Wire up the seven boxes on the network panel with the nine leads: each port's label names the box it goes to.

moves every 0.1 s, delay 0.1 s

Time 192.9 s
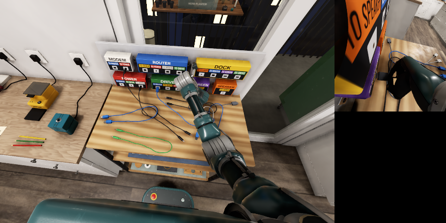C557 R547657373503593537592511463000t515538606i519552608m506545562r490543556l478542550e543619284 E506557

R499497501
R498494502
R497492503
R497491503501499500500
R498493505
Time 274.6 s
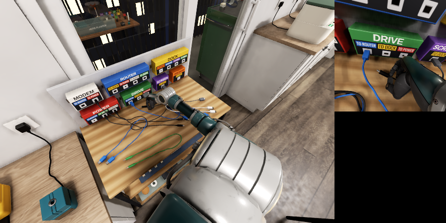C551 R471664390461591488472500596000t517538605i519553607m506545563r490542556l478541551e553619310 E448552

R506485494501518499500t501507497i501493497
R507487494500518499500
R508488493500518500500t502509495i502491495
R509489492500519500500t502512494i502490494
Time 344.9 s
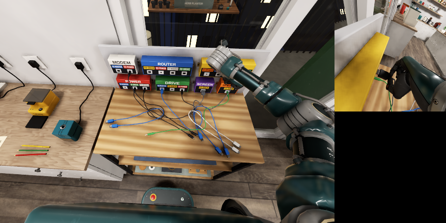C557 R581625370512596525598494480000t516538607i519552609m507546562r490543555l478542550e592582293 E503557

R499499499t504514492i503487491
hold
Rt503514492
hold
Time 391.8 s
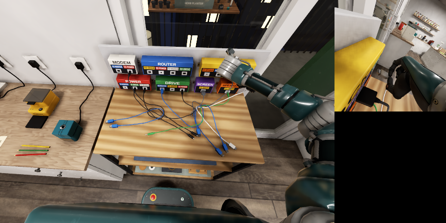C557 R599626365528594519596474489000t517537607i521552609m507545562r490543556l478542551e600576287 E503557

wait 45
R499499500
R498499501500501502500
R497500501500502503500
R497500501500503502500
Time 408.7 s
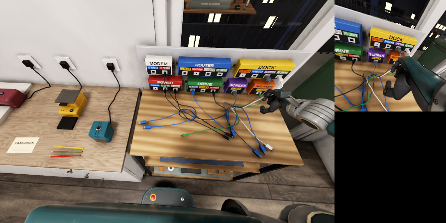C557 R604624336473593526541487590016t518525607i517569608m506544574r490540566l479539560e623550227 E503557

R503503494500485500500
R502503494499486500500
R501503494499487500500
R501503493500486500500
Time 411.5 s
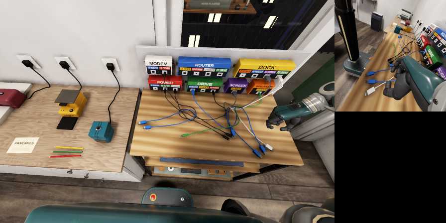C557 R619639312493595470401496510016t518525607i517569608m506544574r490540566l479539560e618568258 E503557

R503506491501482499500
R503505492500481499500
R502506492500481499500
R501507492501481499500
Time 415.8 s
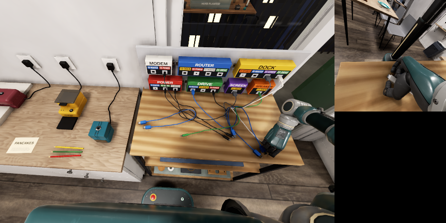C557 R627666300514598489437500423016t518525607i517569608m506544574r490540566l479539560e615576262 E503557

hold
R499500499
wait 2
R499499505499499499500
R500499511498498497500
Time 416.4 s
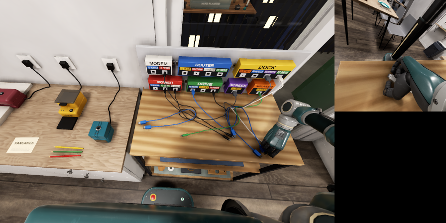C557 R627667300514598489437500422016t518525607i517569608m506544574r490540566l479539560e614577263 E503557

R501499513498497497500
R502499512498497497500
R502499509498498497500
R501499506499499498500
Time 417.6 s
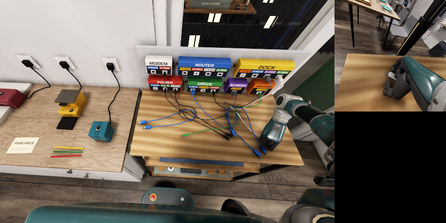C557 R627667307521597484439500420016t518525607i517569608m506544574r490540566l479539560e609580272 E503557

R489499506496504495500
R489500506496504495500
R490500506497504496500
R492499504498503497500
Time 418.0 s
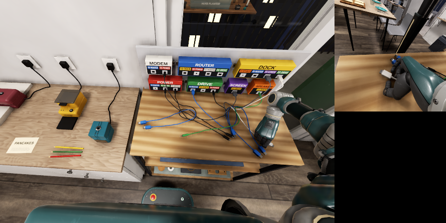C557 R623667310526594478435500424016t518525607i517569608m506544574r490540566l479539560e606582276 E503557

R495499502498501498500
R497499500
R498499500
hold
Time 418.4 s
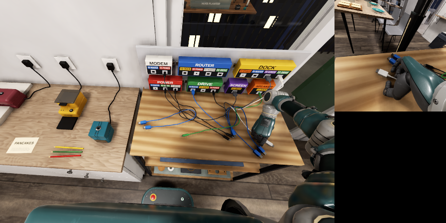C557 R622667311528593475433500425016t518525607i517569608m506544574r490540566l479539560e604583278 E503557

hold
hold
R498499498499501499500t500505500i500495500
R497499498498502496500
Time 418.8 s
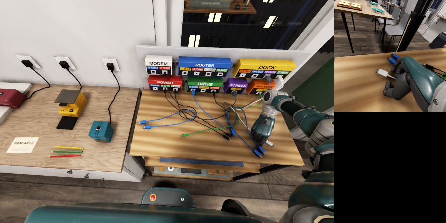C557 R622667311528593475433500425016t518525607i517569608m506544574r490540566l479539560e604583278 E503557

R497500498497502496500i500495500
R499500498t500502500i500496500
R501500497
R502500496t500502500
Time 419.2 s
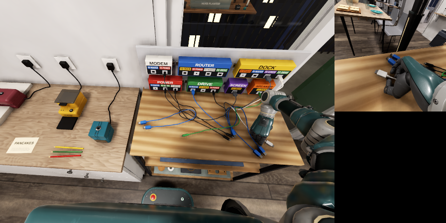C557 R622667311531591471432500427008t518530607i518563608m506544574r490540566l479539560e603584279 E503557

R501500496t500500499i501497499m500500499
R500501497t500500499i500500499m500500501
R499501498t500501500i500501500m500500501
R499499499t500501500
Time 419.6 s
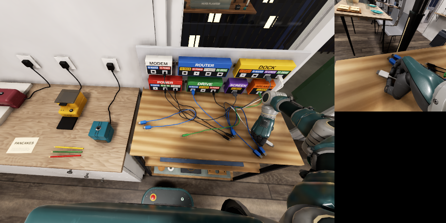C557 R623668310531591471432500427006t518532606i518561607m506543574r490540566l479539560e603584279 E503557

hold
Rt500500501
hold
Ri500499500
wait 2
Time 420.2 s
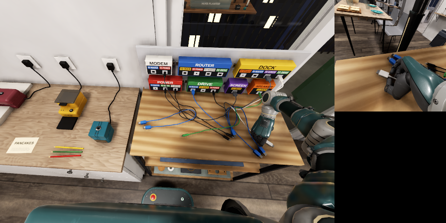C557 R623668310531591471432500427005t518533606i518562608m506543575r490540566l479539560e603584279 E503557

Rt499504500i500495500
hold
Rt500504500i501495500
Rt500499500
Rt500504497i501494497m500500498r500500499l500500499
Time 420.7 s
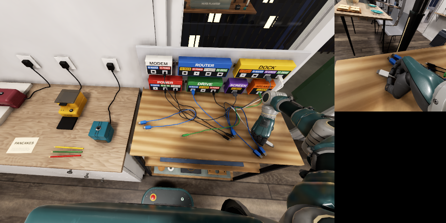C557 R623668310531591471432500427000t518535607i519558608m506543575r490540566l479539560e603584279 E503557

Rt501510494i502489493m500500497r500500497l501500497
R499500499t501511494m500500497
Rt501505498i501495498m500500497r500500497l501501497
R499500499m500500497r500500497l501501497
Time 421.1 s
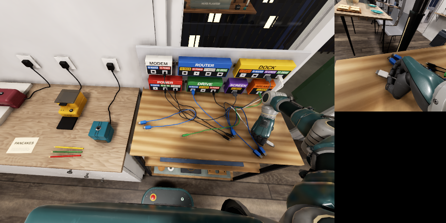C557 R623668310531591471432500427000t518537605i519554606m506543571r490540563l479539556e603584279 E503557

Rm500500497
R499501498t501506497i501494497m500500497r500500497l500500498
Ri501493497m500500497l500500498
Rt500508496i501492496m500500497r500501497l500500498
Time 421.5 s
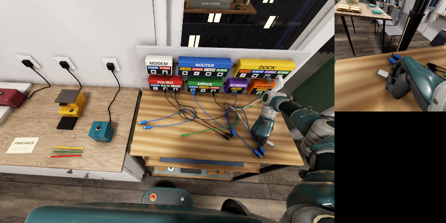C557 R623668310531591471432500427000t518537605i519554607m506544568r490540560l479540554e603584279 E503557

Rt501510495i502491495m500500497l500501498
Rt501512494i502489494m500500497r500501498
Rt501513493i500488492m500501498r500501499
R498500498t502514492i498488492r499501499l500501499
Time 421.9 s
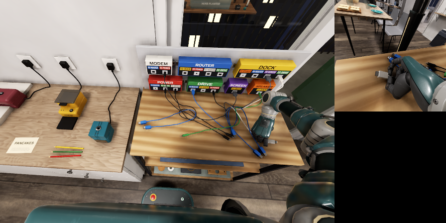C557 R623668310531591471432500427000t517538605i521553607m506544563r490541557l479541551e603584279 E503557

Rt502513493i501489493m500501499r499501499
Rt502512494i501489494m500501500l500501500
Rt502513493i502489493r500501500
hold
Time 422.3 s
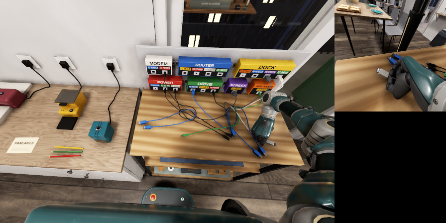C557 R623668310531591471432500427000t517538605i520553607m506545563r490542556l478542551e603584279 E503557

Rt502512493i502489493m500500501
R498500499t502506497i501496497m500499504r500500503l500500502
R499500498t501498500i499505500m500499505r500499503l501499504
R500500497t501495502i499508501m500499506r500498507l501498504
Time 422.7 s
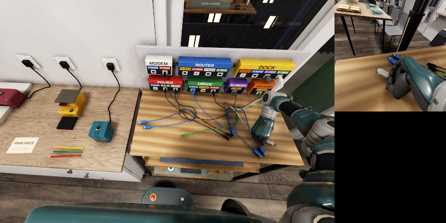C557 R623668310531591471432500427000t518538605i519554607m506544567r490542559l478542553e603584279 E503557

R501499496t500494502i498508501m500500506r500498506l500499503
R501499497t500494502i499507501m500501504
Rt499495501i499505501m500500502r500500502l500500502
Rm500500502r500500502
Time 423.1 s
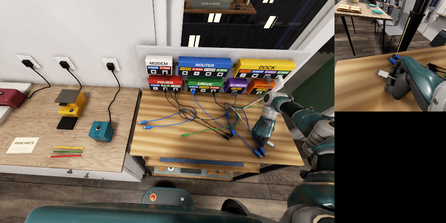C557 R624668310531591471432500427006t518532606i518563608m506544572r490540565l478540557e604584278 E503557

Rm500499502l501499503
Rt500505498i501496498m500499500r500500499l501499501
Rt501511496i502490496m500500497r500500497l501500499
Rt502516493i503485493m500500497l500500497
Rm500500497r500500497
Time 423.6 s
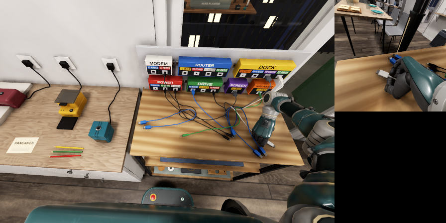C557 R623668309531591471432500427000t518538604i519557605m506544572r490540564l479540558e603584278 E503557

Rt501507497i501494497m500500497r500500497l500500498
R499500499t500502499i500497499m500500497r500500497l501501498
Ri500496499m500500497r500500497l501501498
R498501499t500503499i500495499m500500497r500501497l500501498
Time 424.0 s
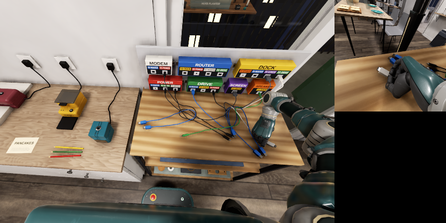C557 R624668310531591471432500427000t518540604i520557606m506544568r490540561l479540555e603584279 E503557

Rt500505498i500494498m500500497l500500498
R499501499t501508497i501493497m500500497r500501498l500500498
Rt501510496i502491496m500501498r500501498l500501498
Rt501511495i502490495m500501498
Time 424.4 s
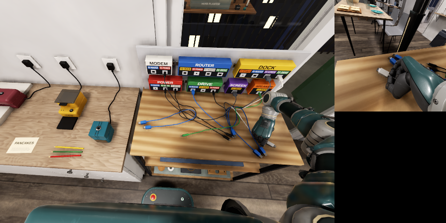C557 R624668310531591471432500427000t518539605i519556606m507544564r490541558l479541552e603584279 E503557

Rt501513493i502488493m500501499r499501499
Rt501513492i501486492r499501499
Rr500501499
Rt502513492
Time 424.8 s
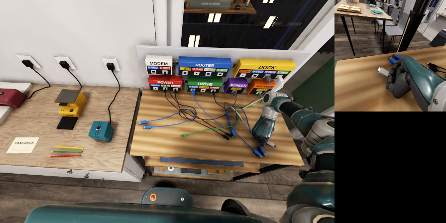C557 R624668310531591471432500427000t518540605i519556607m507545563r490542556l478542551e603584279 E503557

R499497499
R498488500
R496475504500501499500t501512493i502488492
R492464508500504499500t500508496i501492495m500500499
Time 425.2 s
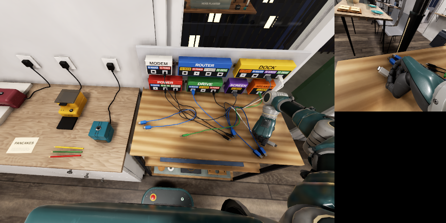C557 R623665310531591471432500427000t518540605i519555607m507545563r490543556l478542551e605581277 E503557

R490463509500509500500t500506498i501494497
R490472507500514500500t500507497i501493497
R491481506500517500500t501506497i501494497
R492485506500519501500i501493496
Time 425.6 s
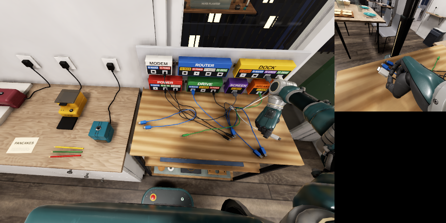C557 R620652314526591467421501439000t518540606i519555608m507545562r490543556l478542551e608577277 E503557

R492487505501519501500t501507496m500500501
R491488504501519500500
R490489503500519500500
R490490504500519500500e503496497
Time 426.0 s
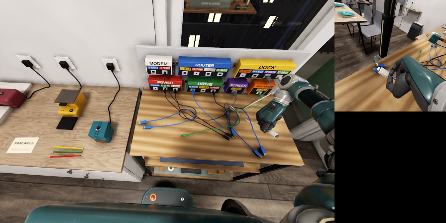C557 R616646316515591462407500464000t518540606i519555608m507545563r490543556l478542551e609576275 E503557

R489491504500519500500
R489491504501519500500
R489491503501518501500
R489492503500518501500
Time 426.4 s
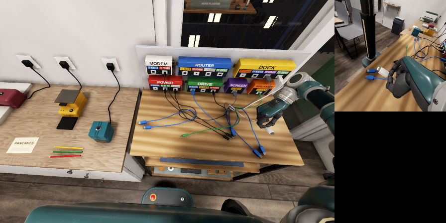C557 R611643319504591459400500492000t518540606i519555608m507545563r490543556l478542551e612574270 E503557

R488493503500519500500
R487493504501519500500
R487493503501519500500
R487494503501519500500
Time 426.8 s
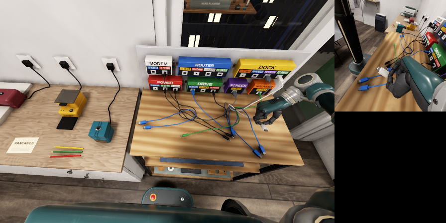C557 R606640321492591460402500520000t518540606i519555608m507545563r490543556l478542551e615573263 E503557

R487495503500519500500
R487495503500519501500
R487496503501519500500e508490483
R486497503501519500500
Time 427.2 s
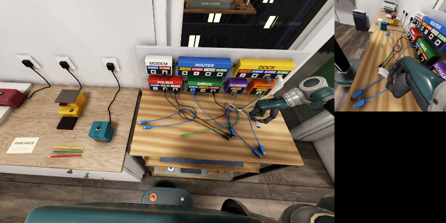C557 R601638323482591464410500544000t518540606i519555608m507545563r490543556l478542551e618571257 E503557

R486497503501519500500t501508495i502492495
R486497503501519500500t501507496i502493496
R486498503501519500500i501493496
R486498503500519500500
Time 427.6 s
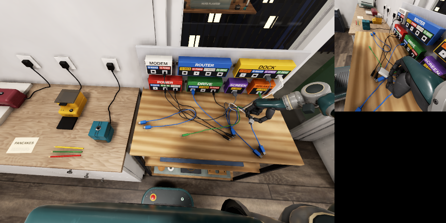C557 R594637326472592472429499570000t518540606i520555608m507545563r490543556l478542551e621565247 E503557

R486499503500519500500
R486499503501518500500
R486499503501518500500
R486500503501519500500
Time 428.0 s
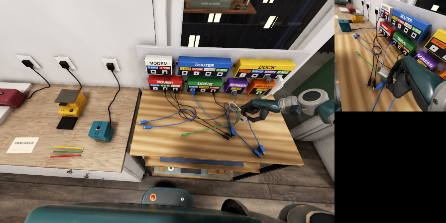C557 R589637328465592482451499587000t518540606i519555608m507545563r490543556l478542551e623562241 E503557

R486500503500519500500
R485501504500519499500
R486501504500519499500
R486501504500519500500
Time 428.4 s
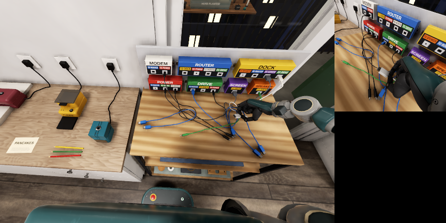C557 R583637330462592493478499597000t518540606i519555608m507545563r490543556l478542551e623559238 E503557

R486501503500518500500
R487501503500517499500
R488502503500517499500
R487503504501517500500
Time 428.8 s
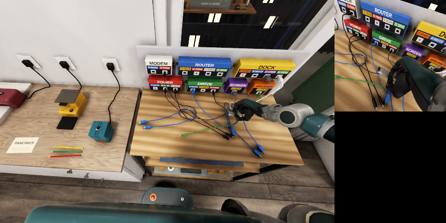C557 R578638332462592501500499600000t518540606i519555608m507545563r490543556l478542551e623559238 E503557

R486503504501518500500
R486503505500519499500
R487502506500519499500
R487503506501519500500
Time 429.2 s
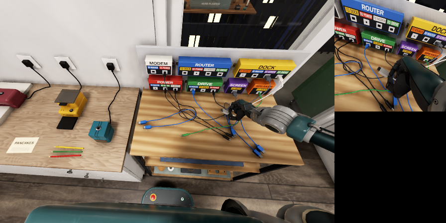C557 R573639335464592512526498596000t518540606i519555608m507545563r490543556l478542551e623563240 E503557

R487504505501520500500
R487504505500520499500
R486504506500519499500
R487505506500519500500
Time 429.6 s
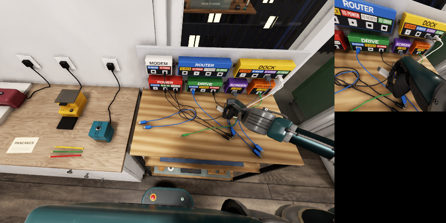C557 R567641339470592523556497583000t518540606i519555608m507545563r490543556l478542551e620574249 E503557

R487505506500519500500t501508496i502492496
R487506506500519499500t501507496i502493496
R487507506500519499500i501493496
R488507507500519499500
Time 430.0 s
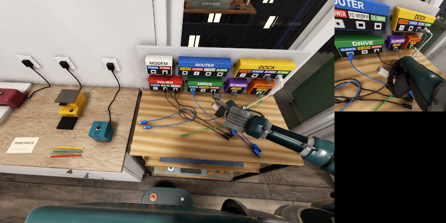C557 R562644342478592531577497564000t518540606i520555608m507545563r490543556l478542551e613586258 E503557

R489506508500518499500i501492496
R489507508500518499500i501493496
R490507508500519500500
R490507508500519500500t501508495i501492495
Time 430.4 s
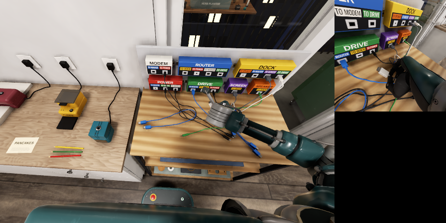C557 R558647346488592536592497540000t517540606i519555608m507545563r490543556l478542551e603596268 E503557

R490507508500519499500t501507496i501493496
R491507509500519499500
R492508510500519500500
R493508511500518500500e473510519
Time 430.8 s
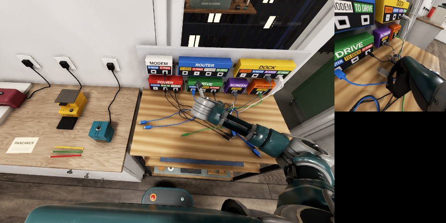C557 R556650350499592538599497512000t517540606i519555608m507545563r490543556l478542551e591604276 E503557

R494508511500518499500
R495509514500514499500
R495511518500510500500
R497509519500505500500
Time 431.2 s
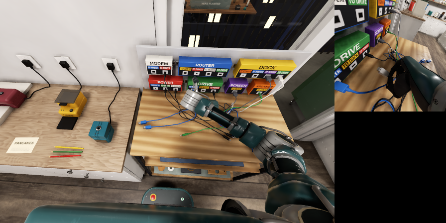C557 R554655356508592537599496488000t517540606i519555608m507545563r490543556l478542551e580608283 E503557

R499505516500502500500
R500502512
R500501508
hold
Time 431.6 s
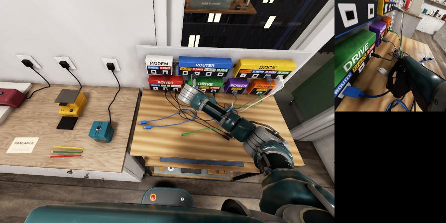C557 R554657363509593537599496485000t517540606i519555608m507545563r490543556l478542551e576607286 E503557

R499499501
R499499500
hold
hold
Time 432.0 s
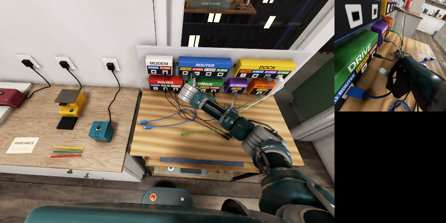C557 R554657364509593537599496485000t517540606i519555608m507545563r490543556l478542551e576607287 E503557

hold
hold
hold
R498498505498497502500
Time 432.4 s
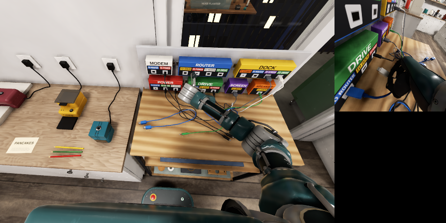C557 R554657364509593537599496485000t517540606i519555608m507545563r490543556l478542551e576607287 E503557

R497497511496494504500
R497496513495493505500
R497496511494493505500
R497497508
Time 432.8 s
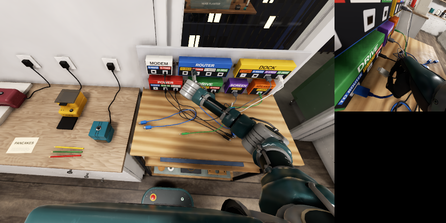C557 R553657368501595531600501493000t517540606i519555608m507545563r490543556l478542551e576605289 E503557

R497498505499498501500
R498499502
hold
hold
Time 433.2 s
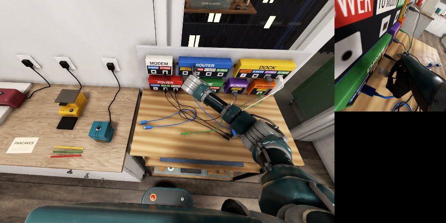C557 R553656370498596529600503496000t517540606i519555608m507545563r490543556l478542551e575604290 E503557

R499499499
hold
hold
R499499500
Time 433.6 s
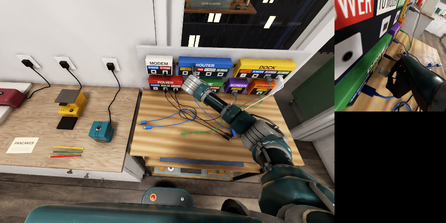C557 R553656371498596529600503496000t517540606i519555608m507545563r490543556l478542551e575604290 E503557

R498498502
R498498503
R499499502
R500499501e500496504
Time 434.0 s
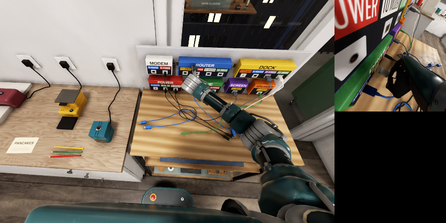C557 R552656372498596529600503496000t517540606i519555608m507545563r490543556l478542551e575604291 E503557

R500499501
R499499501
R498499501
R499498502
